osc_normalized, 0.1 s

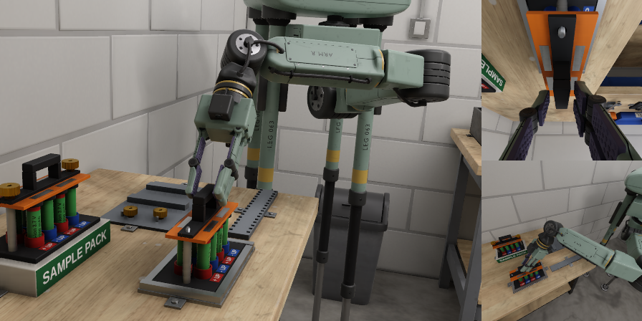R 781 -366 929, 61 -26 -74, 39 92 0, 32. Base. Camera 1518 -432 1165, -96 15 -25, 14 99 6

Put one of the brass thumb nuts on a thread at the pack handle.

[-0.010, -0.004, 0.068, 0.008, 0.006, 0.007, 0.47, 0.000, 0.000, 0.000]
